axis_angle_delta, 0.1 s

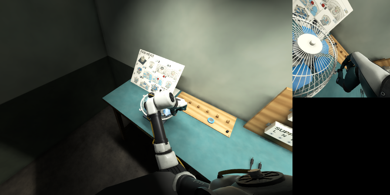R 432 -306 142, -15 -19 -97, 57 -82 7, 2, tips 18 34 106, 18 57 108, 7 45 62, -10 42 56, -22 42 51. Base. Head -15 46. Camera 70 -24 708, 67 -18 -72, -26 -97 0

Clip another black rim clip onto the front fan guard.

position: 0.0 0.0 -0.2; gripper: 0.0; thumb: 0.0 0.5 -0.2; index: 0.1 -0.6 -0.3; middle: 0.0 0.0 0.0; ring: 0.0 0.0 0.1; little: 0.1 -0.1 0.1
base: 0.0 0.0 0.0
head: 0.1 0.0
